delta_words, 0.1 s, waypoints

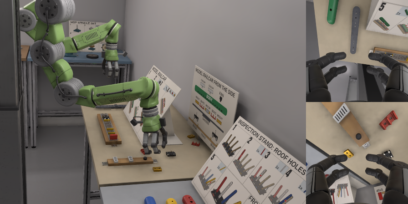R 75 618 1193, 25 96 -10, 36 1 93, 39, tips 18 -28 131, 18 27 131, -18 27 130, -18 -27 131. L -186 494 1765, 0 100 0, 40 0 -92, 47, tips 18 32 131, 18 -31 130, -18 -31 130, -18 31 130. Base. Camera 681, 3 33 94, 100 -9 0

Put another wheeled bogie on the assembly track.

R right 35 down 9 away 45 ccw 16 open 1i500499500m500499500r500500500 L right 2 near 1 tipaway 0 open 1t500500499i500500500m500500500r500500500 B500500500
